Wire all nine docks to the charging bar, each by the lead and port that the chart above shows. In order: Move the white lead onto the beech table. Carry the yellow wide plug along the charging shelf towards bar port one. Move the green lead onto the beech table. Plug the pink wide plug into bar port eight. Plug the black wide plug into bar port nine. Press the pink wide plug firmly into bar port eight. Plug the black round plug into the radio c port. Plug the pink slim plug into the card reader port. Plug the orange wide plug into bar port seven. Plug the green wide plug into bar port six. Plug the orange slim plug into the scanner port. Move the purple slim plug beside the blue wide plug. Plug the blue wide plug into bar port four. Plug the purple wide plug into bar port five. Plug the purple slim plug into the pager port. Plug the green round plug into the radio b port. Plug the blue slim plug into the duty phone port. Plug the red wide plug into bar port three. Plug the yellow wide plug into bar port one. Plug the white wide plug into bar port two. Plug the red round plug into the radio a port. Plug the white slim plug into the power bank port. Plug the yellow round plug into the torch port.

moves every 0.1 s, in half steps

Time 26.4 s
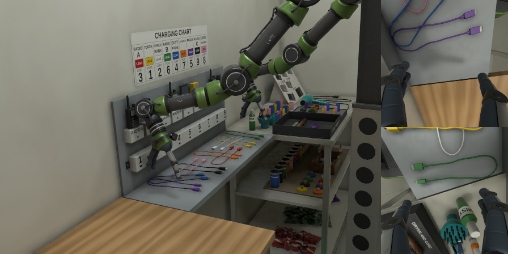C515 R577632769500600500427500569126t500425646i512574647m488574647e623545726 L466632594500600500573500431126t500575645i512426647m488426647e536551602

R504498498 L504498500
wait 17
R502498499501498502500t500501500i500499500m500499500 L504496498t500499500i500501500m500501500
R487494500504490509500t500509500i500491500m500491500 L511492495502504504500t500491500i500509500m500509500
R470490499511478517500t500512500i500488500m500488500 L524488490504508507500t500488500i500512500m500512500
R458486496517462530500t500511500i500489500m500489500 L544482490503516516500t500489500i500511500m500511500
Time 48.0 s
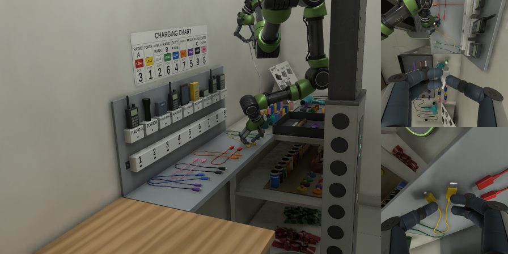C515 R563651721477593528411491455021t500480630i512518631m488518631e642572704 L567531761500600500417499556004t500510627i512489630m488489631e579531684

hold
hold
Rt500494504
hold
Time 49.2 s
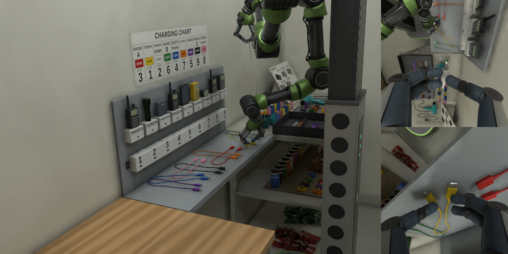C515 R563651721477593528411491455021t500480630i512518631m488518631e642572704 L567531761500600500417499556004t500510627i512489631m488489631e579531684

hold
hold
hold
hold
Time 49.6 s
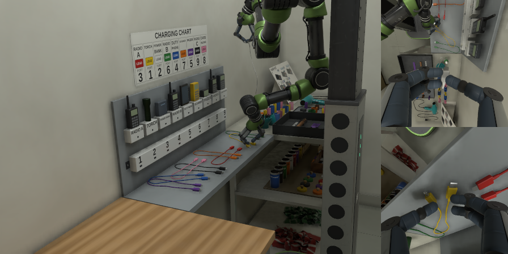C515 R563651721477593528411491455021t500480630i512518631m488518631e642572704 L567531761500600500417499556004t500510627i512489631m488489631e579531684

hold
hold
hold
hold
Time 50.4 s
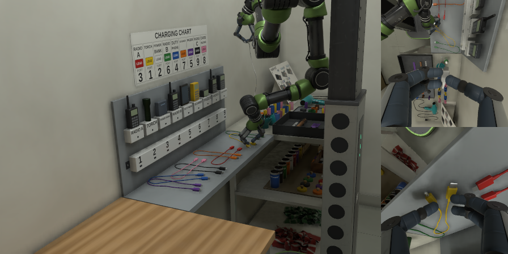C515 R563652721477593528411491455020t500481629i512518631m488518631e642572704 L567531761500600500417499556004t500510627i512489631m488489631e579531684

hold
hold
Rt500491505
hold
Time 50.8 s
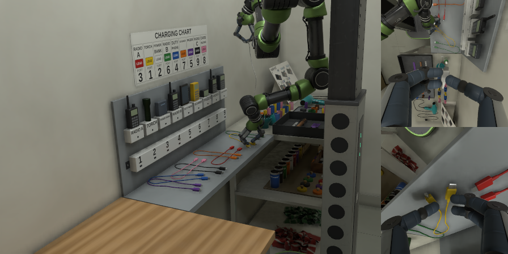C515 R563652720476593528411491455019t500482629i512518631m488518631e642572704 L567531760500600501417499556004t500510627i512489631m488489631e579531684

hold
Rt500490505
hold
Rt500489505
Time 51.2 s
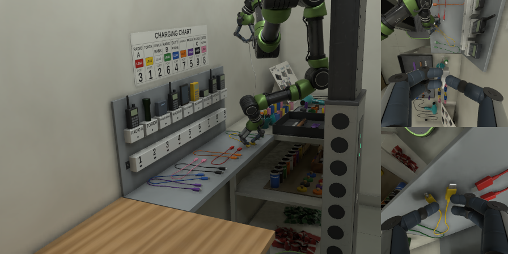C515 R563652720476593527411491455019t500482629i512518631m488518631e642572704 L567531760500600501417499556004t500510627i512489631m488489631e579531684

hold
Rt500489505
Rt500489505
Rt500488505
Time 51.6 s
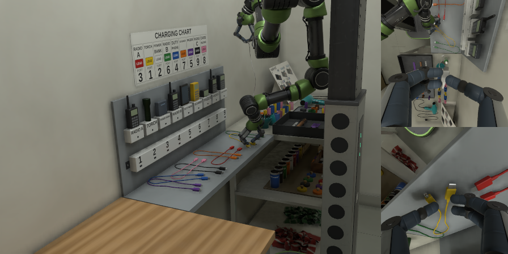C515 R563652720476593527411491455019t500482629i512518631m488518631e642572704 L567531760500600501417499556004t500510627i512489631m488489631e579531684

hold
hold
hold
hold
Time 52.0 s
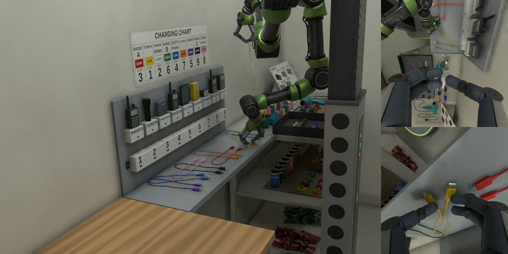C515 R563652720476593528411491455021t500480629i512518631m488518631e642572704 L567531760500600501417499556004t500510627i512489631m488489631e579531684

hold
hold
hold
hold
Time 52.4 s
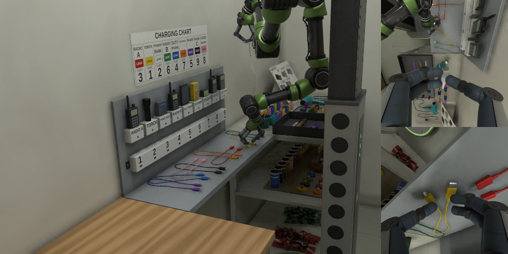C515 R563651721477593528411491455022t500479629i512518631m488518631e642572704 L567531761500600500417499556004t500510627i512489631m488489631e579531684

hold
Rt500492505
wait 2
Rt500493505
hold
L499500494
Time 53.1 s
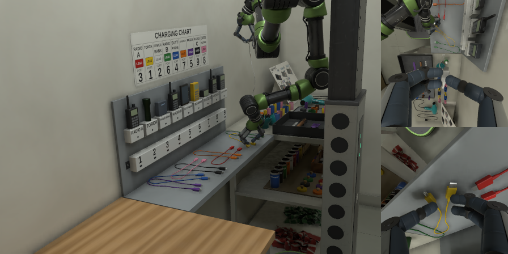C515 R563651721477593528411491455022t500479630i512518631m488518631e642572704 L567531761500600500417499556004t500510627i512489631m488489631e579531684

Rt500493505 L495498487502498500500
L486498472508494500500
L473498450517486503500
Rt500493505 L459498423525478503500
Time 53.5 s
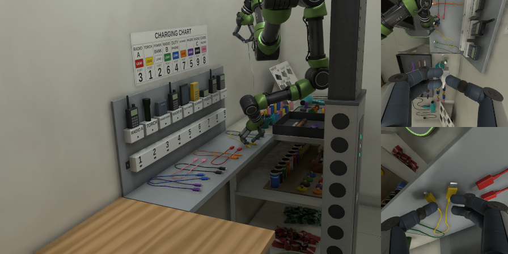C515 R563651721477593528411491455021t500480629i512518631m488518631e642572704 L565531757499600505416497554004t500510627i512489631m488489631e578535682

L445498393534470505500
L434498371540464506500t500486489i500510494m500510495
L427498358542458507500t500485487i500511493m500512494
L425498354542456506500t500483486i500512493m500513493
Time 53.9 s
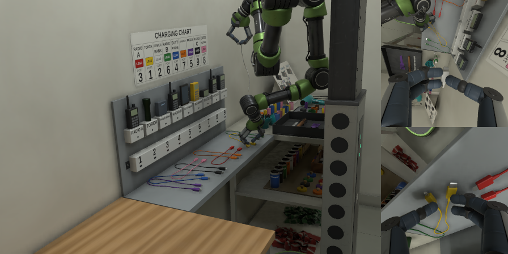C515 R563651721477593528411491455021t500480630i512518631m488518631e642572704 L555531738493596526407484534004t500510627i512489631m488489631e575550667

L425498354540454504500
L423498355534450505500
Rt500493505 L423500357526446509500i500513492
L424500361513440516500
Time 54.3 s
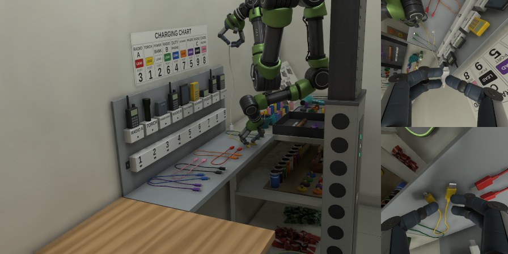C515 R563652720477593528411491455020t500481629i512518631m488518631e642572704 L543530717483589542403478507004t500510627i512489631m488489631e573562650

Rt500492505 L427500364499432525500
R509500502t500491505 L429500366488426529500
R516482501 L430500368484424530500
R528454506500498500500t500491504 L427498366483426526500
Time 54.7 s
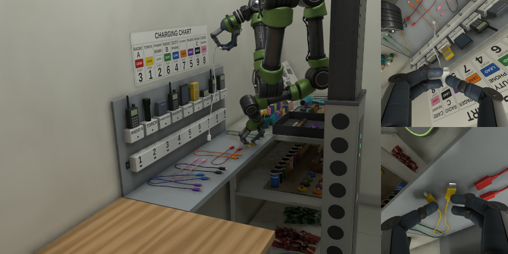C515 R563651720477593528411491455023t500478632i512518631m488518631e643572704 L527530690453584528414463465004t500510627i512489631m488489631e573566641

R538424515500492500500 L427498364484426524500
R545402531498482498500t500504497 L428498362486428519500
R551392551497472495500t500507496 L430500359487430517500
R555390568498464490500 L431500357489432515500
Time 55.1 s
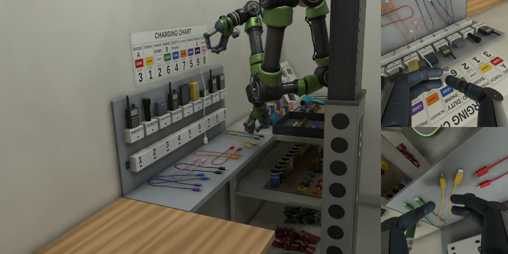C515 R570637725475594524416491447024t500477632i512518631m488518631e654569703 L515530667438578499439451437004t500510627i512489631m488489631e570568634

R554392583500458488500 L433500357490434512500
R550398594500452488500 L435500356492436510500
R549402600499450486500 L439498353493438506500
R547410598501452485500 L442498351495440503500
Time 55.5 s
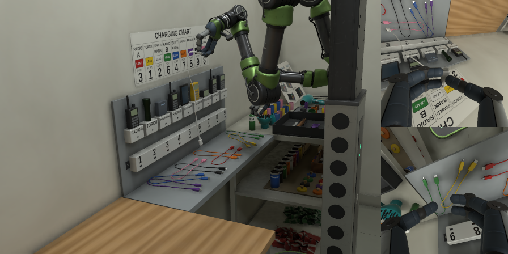C515 R578619740476596515432494427021t500480630i512518631m488518631e662566693 L503530642439574472469445422004t500510627i512489631m488489631e565569628

R543422589503458487500 L448498347498442502500
R536438574504466491500 L452500347502444502500
R528454557505478495500 L458500345504446501500
R520468539504486497500 L463500344507450503500
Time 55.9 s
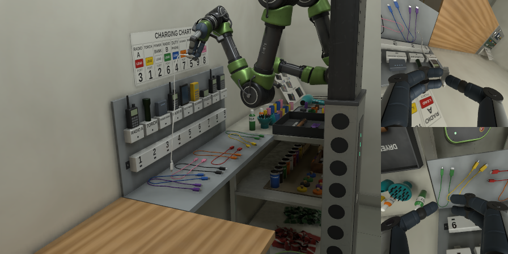C515 R585608753479597510449498414021t500480630i512518631m488518631e657566684 L495530616451575455496446416004t500510627i512489631m488489631e558569623

L469500343511452504500
L477500339513456505500
L487502337514458507500
L495504338514460507500
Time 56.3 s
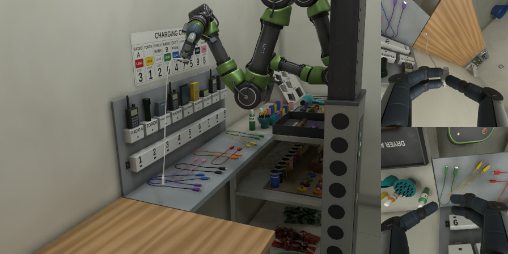C515 R586606756479597510452499412021t500480630i512518631m488518631e656566682 L491531592462577449517452414004t500510627i512489631m488489631e550568616

L503510338515464511500
L509516339517466515500
L516530341523470520500
L516548350524470519500
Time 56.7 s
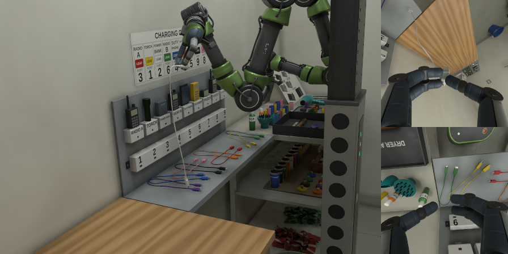C515 R586606756480597511452499412021t500480630i512518631m488518631e656566682 L491533565467580450538463415004t500510627i512489631m488489631e547568605

L508572363523470512500
L497596380523470503500
L484616395527472501500
L475628409531474502500
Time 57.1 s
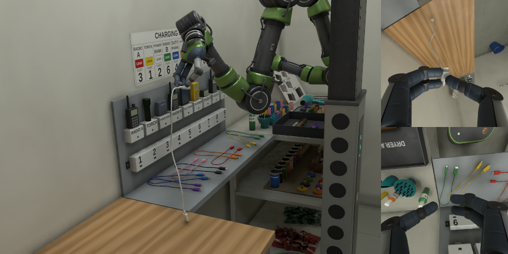C515 R586606756479597511452499412021t500480630i512518631m488518631e656567683 L491548540471586458556479420004t500510627i512489631m488489631e551569597

L466634417533474501500
L462636424535474499500
L459638429534472497500
L456640434533472493500
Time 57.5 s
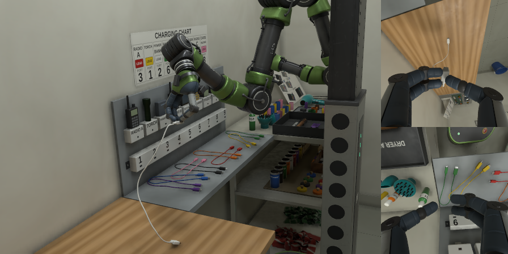C515 R586606756480597511452499412021t500480630i512518631m488518631e656567683 L485572527478593472568494427004t500510627i512489631m488489631e549567591

R502500502 L454642438532470489500
L454644446530468486500
L454646456527466484500
L455648471521472485500
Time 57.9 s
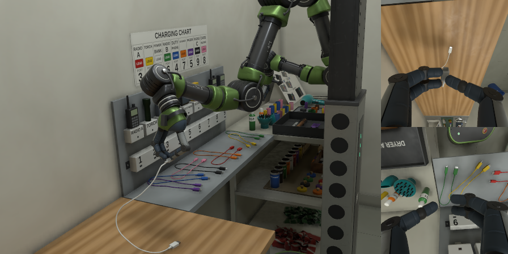C515 R586606756480597511452499412021t500480630i512518631m488518631e656567683 L477596518489598486580500440004t500510627i512489631m488489631e539562582

L459650488511484492500
L468650511502496498500
L479648537496504503500
L494644558496506503500
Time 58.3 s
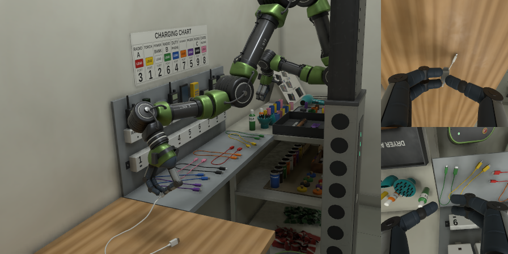C515 R586606756480597511452500412021t500480630i512518631m488518631e656567682 L471619517494599490584499446004t500510627i512489631m488489631e532557579

L509638572496506503500t500484487m500514492
L519628572498504502500
L522610557
L518588539
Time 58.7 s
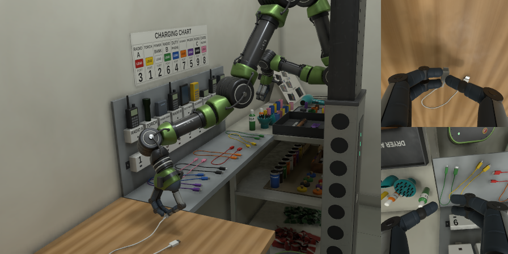C515 R586606756480597511452500412021t500480630i512518631m488518631e656567683 L472645529493599488582499443004t500510627i512489631m488489631e533559583

L513566522
L509544512
hold
Lt500487490i500511493m500512493
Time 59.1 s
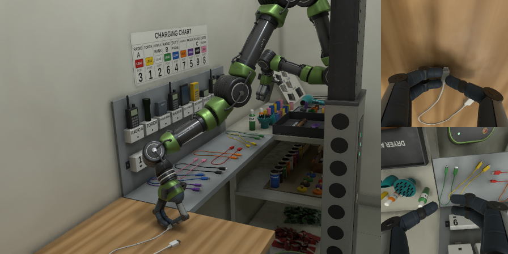C515 R586606756480597511452500412021t500480630i512518631m488518631e656567683 L474654532493599488582500443004t500510627i512489631m488489631e531558583

Lt500489492i500509495m500510495
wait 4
R504500501 L504498501
hold
hold
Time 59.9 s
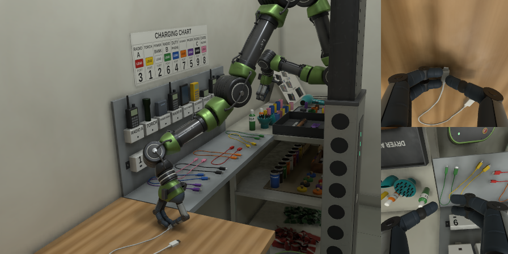C515 R586606756480597511452500412021t500480630i512518631m488518631e656567683 L474654532492599488582500443004t500510627i512489631m488489631e531558583

R504498501
L502498502
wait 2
L502500502
L502504502
L502508502
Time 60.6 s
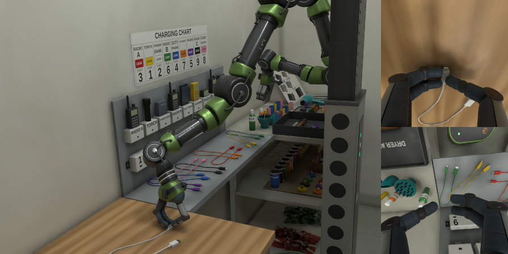C515 R586605756480597511452500412021t500480630i512518631m488518631e656566682 L474654532492599488582500443004t500510627i512489631m488489631e531558583

L502498502t500487491i500510493m500512493
Li500511493
hold
hold
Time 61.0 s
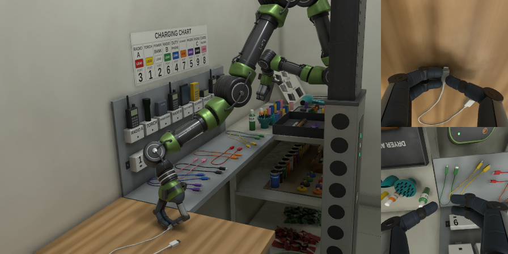C515 R586605756480597511452500412021t500480630i512518631m488518631e656567682 L474654532492599488582500443004t500510627i512489630m488489631e531558583

hold
hold
Lt500489493i500509495m500510495
Lt500496497i500504498m500504498
Lt500501500i500499500m500499500
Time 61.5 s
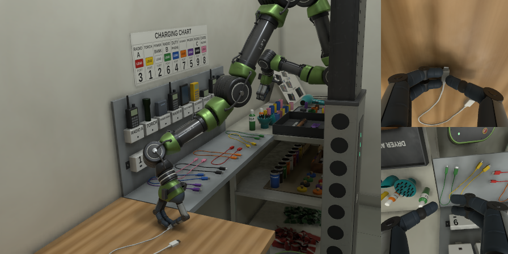C515 R586605756480597511452500412021t500480630i512518631m488518631e656566682 L474654532492599488582500443004t500510627i512489630m488489631e531558583

Lt500502500i500498500m500498500
Lt500503500i500496500m500496500
Lt500504500i500495500m500495500
Lt500506501i500494500m500494500
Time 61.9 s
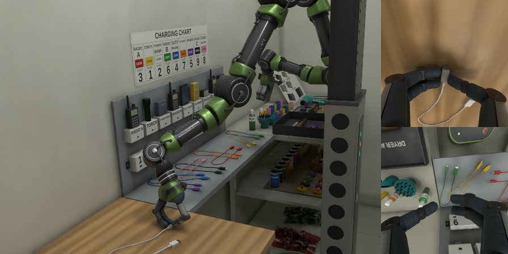C515 R586605756480597511452500412021t500480630i512518631m488518631e656566682 L474654532492599488582500443012t500514627i512485631m488485631e531558583

Lt500505502i500496500
Lt500504502
hold
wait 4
L504494501
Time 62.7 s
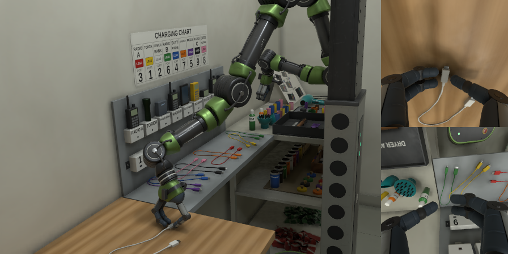C515 R586605756480597511452500412021t500480630i512518631m488518631e656566682 L474654532492599488582500443020t500519629i512482631m488482631e531558583

L504490501
L504482501
L502470500
L502462502
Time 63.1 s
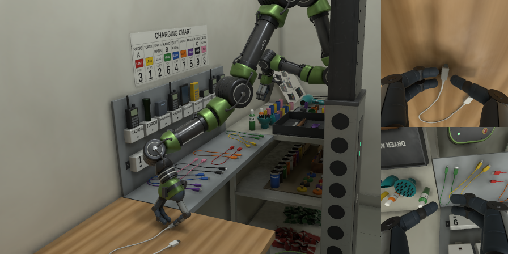C515 R586605756480597511452500412021t500480630i512518631m488518631e656566682 L474652532492599488582500443020t500519629i512482631m488482631e533559584

L502468502
hold
hold
hold
hold
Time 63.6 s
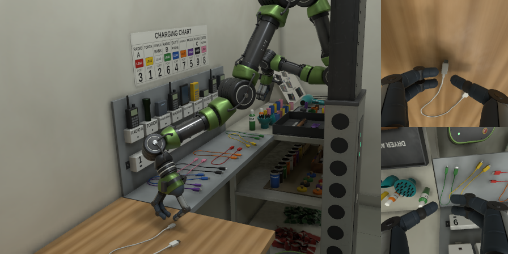C515 R586605756480597511452500412021t500480630i512518631m488518631e656566682 L474648532492599488582500443020t500519629i512482631m488482631e535560585

L510484516
L520472539
L538464576500496500500
L553466605498494500500
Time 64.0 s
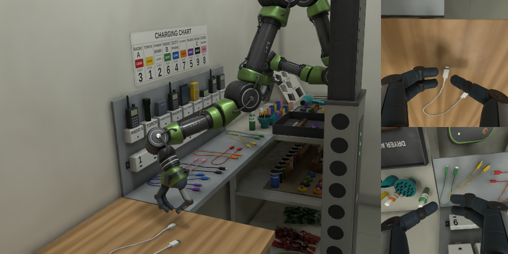C515 R586605756480597511452500412021t500480630i512518631m488518631e656566682 L476645537492599488583500444020t500519629i512482631m488482631e541564590

L564472632498490500500t500501500
L571476645498488500500
L575482652499490506500
L577486655501494514500
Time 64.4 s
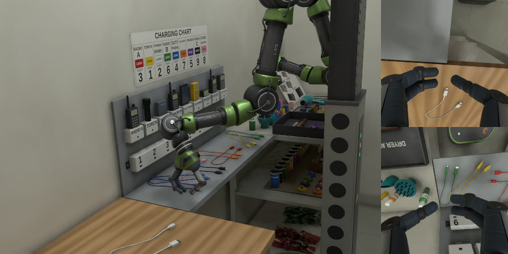C515 R586605756480597511452500412021t500480630i512518631m488518631e656566682 L487640561492599486586500449021t500520629i512482631m488482631e558571601

L579490655504496522500
L581492655508498527500
L581494655512494528500
L581496655514490528500
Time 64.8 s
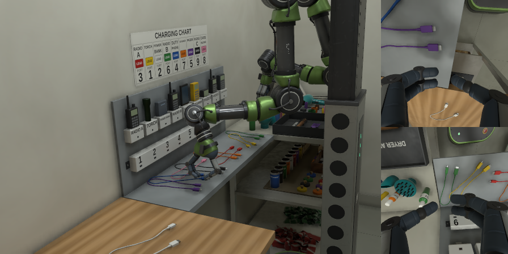C515 R586605756480597511452500412021t500480630i512518631m488518631e656567682 L502639591476597489586515451021t500520629i512482631m488482631e582572607

L579496653517484525500
L577498654521480520500
L575498654523476514500
L575500654524474507500
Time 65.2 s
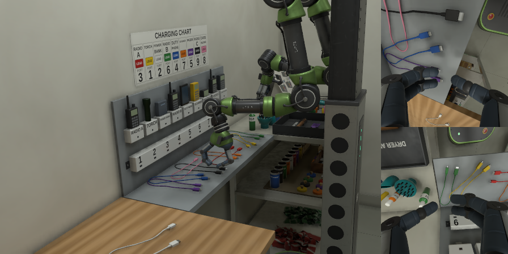C515 R586605756480597511452499412021t500480630i512518631m488518631e656566682 L514638617466594495588530464021t500520629i512482631m488482631e598570600

L575500654522470499500
L575502656521470492500
L573502656515468485500
L573502656512470479500
